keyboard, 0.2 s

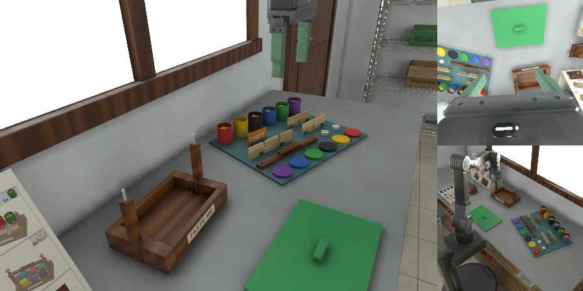R 128 138 564, 0 100 0, -55 0 -84, 110. Base. Camera 526, -3 48 88, 100 5 0

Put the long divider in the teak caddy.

B 2 -20 0.3
